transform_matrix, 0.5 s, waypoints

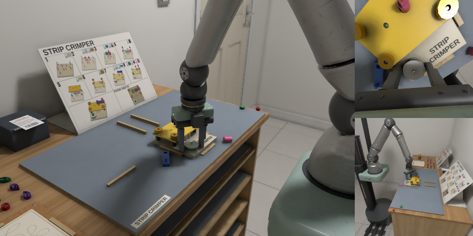R 429 8 34, 0 0 -100, -58 -82 0, 52. Base. Camera 23 670 486, 51 -74 -43, -82 -57 1
matrix: 0.816 -0.578 0.001 0.429 -0.578 -0.816 0.002 0.008 -0.001 -0.002 -1.000 0.034; gripper: 0.052
base: 0.000 0.000 0.000

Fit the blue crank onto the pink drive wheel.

matrix: 0.780 -0.626 0.002 0.433 -0.626 -0.780 0.002 0.014 0.000 -0.003 -1.000 0.078; gripper: 0.029
